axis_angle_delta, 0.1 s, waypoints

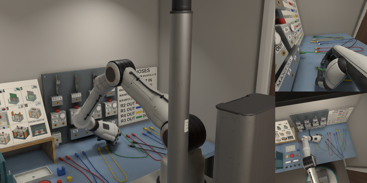R 766 -159 22, 51 -28 -81, -50 -87 0, 10, tips 24 44 155, 25 89 157, 9 61 105, -14 57 94, -30 55 84. Base. Camera -507 652 689, 75 -61 -25, -63 -77 -1

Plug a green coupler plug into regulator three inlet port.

position: 0.1 -0.4 -0.8; gripper: 1.1; thumb: 0.0 -0.1 0.0; index: 0.0 0.0 0.0; middle: 0.0 0.0 -0.1; ring: 0.0 0.0 0.0; little: 0.1 0.1 -0.1
base: 0.0 0.1 0.0
